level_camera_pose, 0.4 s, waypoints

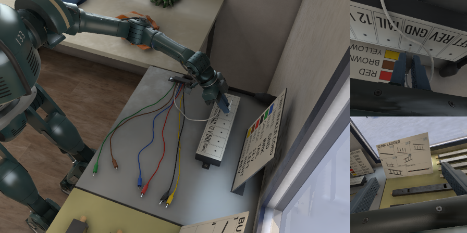R -424 486 133, 93 34 -17, -22 9 -97, 110. L 220 837 745, 56 81 -18, 32 -1 95, 11. Base. Camera 919, 3 77 64, 100 -4 0
R394621283593534483478509403110 L555709436556581482532499595011 B500500500

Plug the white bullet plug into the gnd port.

L555711436555581481532500595000
